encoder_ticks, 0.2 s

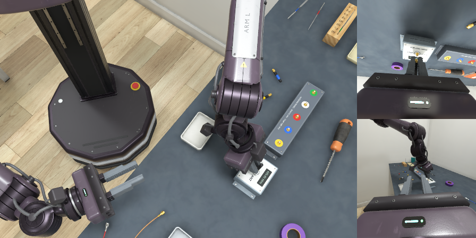R joints 69 6 -109 44 29 62 -98, 555 169 194, -25 97 0, 96 25 12, 24. L joints 85 61 -106 83 -58 -27 156, 574 460 73, 33 35 -88, -72 69 0, 7. Torso joints 753. Camera 736 222 869, -38 9 -92, 22 98 0
2834,2112,806,2551,2374,2759,931,24,3012,2739,845,2994,1383,1743,3825,7,753

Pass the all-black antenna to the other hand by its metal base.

2834,2112,807,2550,2374,2760,932,24,3005,2735,844,2988,1391,1743,3823,0,753
